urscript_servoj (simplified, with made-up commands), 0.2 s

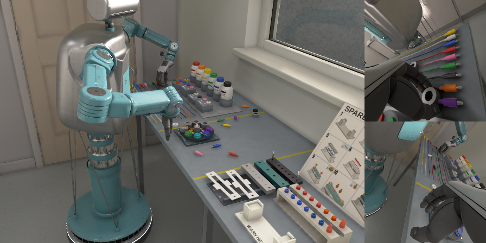R joints 68 84 -72 126 110 -58 -59, 340 -267 72, 0 0 -100, 0 100 0, 42, tips 15 18 124, 24 75 125, 7 75 125. L joints 93 93 -108 98 121 -83 -122, 281 458 19, 0 0 -100, 48 88 0, 36, tips 15 -20 125, 24 -70 126, 6 -72 125. Torso joints 263. Base. Camera 388 -1457 725, 1 89 -45, 100 0 1
right: servoj([1.1785, 1.4622, -1.2598, 2.2020, 1.9273, -1.0065, -1.0261])
right: rq_move(143)
right: set_thumb([0.015, 0.018, 0.124])
right: set_index([0.024, 0.075, 0.125])
right: set_middle([0.007, 0.075, 0.125])
left: servoj([1.6180, 1.6158, -1.8865, 1.7189, 2.1038, -1.4492, -2.1248])
left: rq_move(160)
left: set_thumb([0.015, -0.020, 0.125])
left: set_index([0.024, -0.070, 0.126])
left: set_middle([0.006, -0.072, 0.125])
set_torso([0.263])
set_base([0.000, 0.000, 0.0000])

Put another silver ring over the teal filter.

right: rq_move(144)
right: set_middle([0.007, 0.076, 0.125])
left: rq_move(189)
left: set_thumb([0.015, -0.026, 0.125])
left: set_index([0.024, -0.064, 0.126])
left: set_middle([0.006, -0.066, 0.125])
